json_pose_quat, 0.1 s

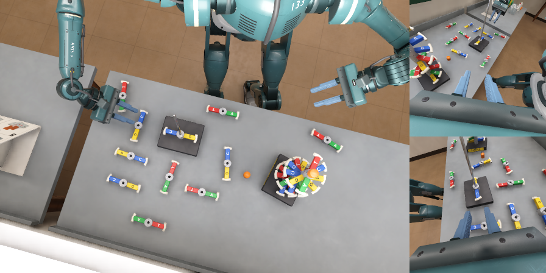R 361 -434 145, 20 71 -67, 96 -27 0, 30. L 344 139 262, 12 -80 -59, -99 -15 0, 33. Base. Camera 635 -207 1110, -20 1 -98, 2 100 1
{"right": {"position": [0.361, -0.434, 0.145], "rotation": [0.243, -0.730, -0.552, -0.323], "gripper": 0.030}, "left": {"position": [0.344, 0.139, 0.262], "rotation": [0.294, 0.675, -0.584, 0.343], "gripper": 0.033}, "base": [0.000, 0.000, 0.000]}

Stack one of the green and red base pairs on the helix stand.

{"left": {"position": [0.341, 0.118, 0.245], "rotation": [0.316, 0.631, -0.634, 0.317]}}
